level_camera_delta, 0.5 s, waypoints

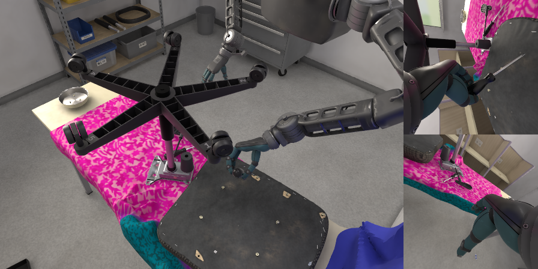R 71 886 1224, 0 100 0, -81 0 -59, 96, tips 15 -12 123, 21 106 124, 4 106 125, -13 107 122. L 119 793 602, -37 68 -64, 85 -4 -53, 25, tips 16 -26 124, 22 -65 125, 4 -65 125, -12 -64 122. Base. Camera 1023, 0 71 70, 100 0 0

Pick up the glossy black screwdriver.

R500500500t500500500i500500500m500500500r500500500 L605467527443498535486t499471490i499516495m500509497r500505498 B500500500
